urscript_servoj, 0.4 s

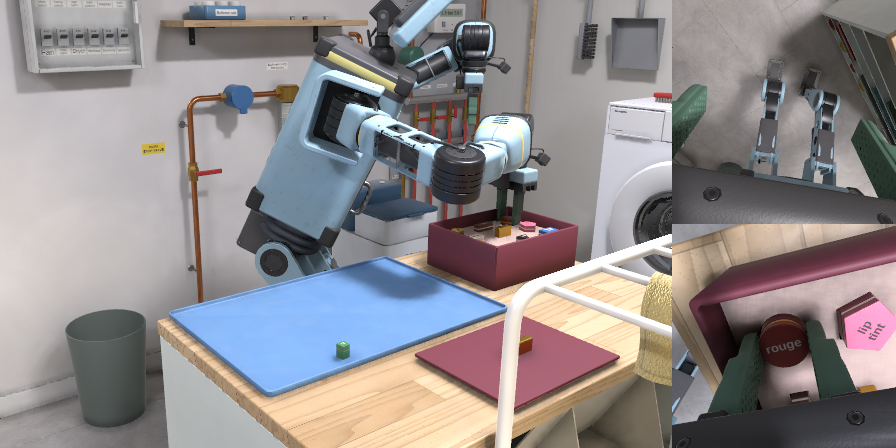R joints 98 47 -72 120 -98 100 27, 428 -200 85, 0 0 -100, 69 -72 0, 34. L joints 139 38 -82 125 -62 97 -90, 342 129 271, 0 0 -100, 0 -100 0, 110. Torso joints 419. Base. Camera 267 -1805 535, -15 95 -29, 99 15 0
servoj([1.7047, 0.8170, -1.2617, 2.0940, -1.7149, 1.7475, 0.4706]) # right
rq_move(177) # right
servoj([2.4231, 0.6579, -1.4322, 2.1779, -1.0794, 1.6930, -1.5672]) # left
rq_move(0) # left
set_torso([0.419])
set_base([0.000, 0.000, 0.0000])

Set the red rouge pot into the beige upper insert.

servoj([1.7021, 0.8173, -1.2629, 2.0944, -1.7185, 1.7450, 0.4697]) # right
rq_move(142) # right
